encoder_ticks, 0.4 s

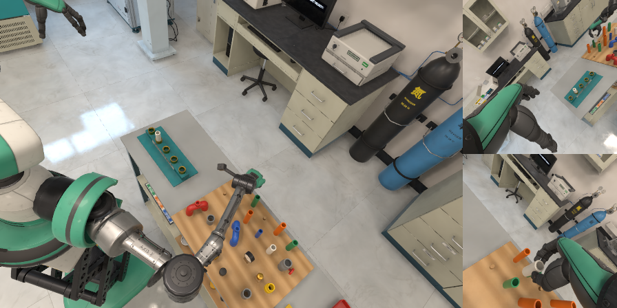R joints 84 113 -87 105 82 -48 15, 359 -603 194, 1 -1 -100, 94 -34 1, 17, tips 15 30 124, 24 63 125, 7 62 125, -10 42 56, -22 42 51. L joints 103 23 -33 71 80 -114 -3, 480 133 565, 0 0 -100, -62 78 0, 96, tips 15 12 123, 21 -106 124, 4 -106 125, -13 -107 122, -28 -104 102. Torso joints 330. Base. Camera -155 -541 1111, 57 4 -82, 27 -95 15
3007,3339,1059,3241,2984,1501,2222,17,15,30,124,24,63,125,7,62,125,-10,42,56,-22,42,51,3223,2312,1673,2858,2960,752,2008,96,15,12,123,21,-106,124,4,-106,125,-13,-107,122,-28,-104,102,330,0,0,2048

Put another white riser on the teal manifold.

2993,3299,1088,3405,2842,1437,2466,3,16,40,121,23,58,124,6,57,123,-10,44,56,-22,42,51,3224,2312,1673,2857,2960,752,2008,96,15,12,123,21,-106,124,4,-106,125,-13,-107,122,-28,-104,102,330,0,0,2048
